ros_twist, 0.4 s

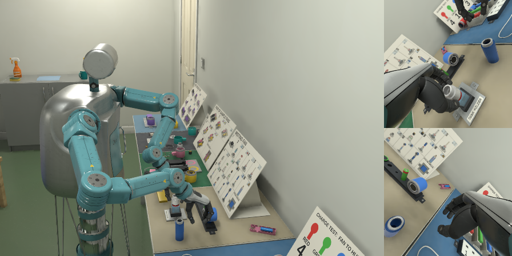R 482 -300 133, 0 0 -100, 97 26 0, 28, tips 16 25 124, 24 68 125, 6 68 125. L 390 -69 85, 0 0 -100, -99 14 0, 41, tips 15 -19 124, 24 -74 125, 6 -75 126. Base. Camera 440 -1494 920, 1 94 -34, 100 0 2

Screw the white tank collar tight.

right_twist: {linear: {x: 0.000, y: 0.000, z: 0.000}, angular: {x: 0.00, y: 0.00, z: 0.00}}
right_gripper: {position: 0.028}
right_thumb: {thumb_x: 0.000, thumb_y: 0.000, thumb_z: 0.000}
right_index: {index_x: 0.000, index_y: 0.000, index_z: 0.000}
right_middle: {middle_x: 0.000, middle_y: 0.000, middle_z: 0.000}
left_twist: {linear: {x: -0.001, y: 0.004, z: -0.001}, angular: {x: 0.00, y: 0.02, z: 0.87}}
left_gripper: {position: 0.041}
left_thumb: {thumb_x: 0.000, thumb_y: 0.000, thumb_z: 0.000}
left_index: {index_x: 0.000, index_y: 0.000, index_z: 0.000}
left_middle: {middle_x: 0.000, middle_y: 0.000, middle_z: 0.000}
cmd_vel: {linear: {x: 0.000, y: 0.000}, angular: {z: 0.000}}
